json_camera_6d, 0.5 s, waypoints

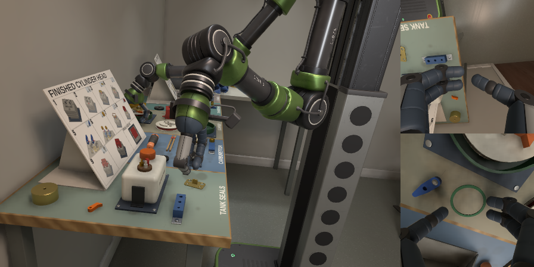R -304 -54 1253, -9 94 34, 89 -8 45, 58, tips 0 -38 136, 12 37 137, -12 37 137. L -24 72 531, -9 93 35, -24 32 -92, 11, tips 0 15 130, 12 -13 130, -12 -13 130. Base. Camera 426, 9 -94 -34
{"right": {"position": [-0.304, -0.054, 1.253], "rotation": [-0.448, -0.342, 0.826, 0.890, -0.078, 0.450], "gripper": 0.058, "thumb": [0.000, -0.038, 0.136], "index": [0.012, 0.037, 0.137], "middle": [-0.012, 0.037, 0.137]}, "left": {"position": [-0.024, 0.072, 0.531], "rotation": [0.966, 0.168, -0.195, -0.240, 0.316, -0.918], "gripper": 0.011, "thumb": [0.000, 0.015, 0.130], "index": [0.012, -0.013, 0.130], "middle": [-0.012, -0.013, 0.130]}, "base": [0.000, 0.000, 0.000]}

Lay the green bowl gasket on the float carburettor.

{"right": {"position": [-0.306, -0.034, 1.261], "rotation": [-0.448, -0.343, 0.826, 0.890, -0.077, 0.450], "gripper": 0.058, "thumb": [0.000, -0.038, 0.135], "index": [0.012, 0.036, 0.136], "middle": [-0.012, 0.037, 0.137]}, "left": {"position": [-0.023, 0.072, 0.531], "rotation": [0.966, 0.167, -0.195, -0.240, 0.316, -0.918], "gripper": 0.011, "thumb": [0.000, 0.015, 0.130], "index": [0.012, -0.013, 0.130], "middle": [-0.012, -0.013, 0.130]}, "base": [0.000, 0.000, 0.000]}
